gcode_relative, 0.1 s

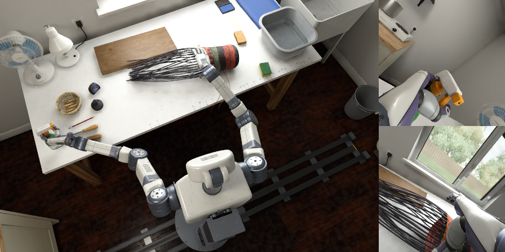R 799 -200 237, 43 5 -90, 90 -7 42, 96, tips 15 -36 106, 21 130 107, 4 130 108, -13 131 104, -31 125 83. L 677 717 215, 94 35 0, 35 -93 -5, 36, tips 15 -19 124, 20 -77 125, 4 -64 125, -12 -70 122, -28 -99 105. Base. Camera -127 154 1580, 38 -12 -92, -32 -95 0

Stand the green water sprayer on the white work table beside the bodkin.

T2 G91 G1 X-0.3 Y1.0 Z-10.7 A0.0 B0.0 C0.0 S21.4
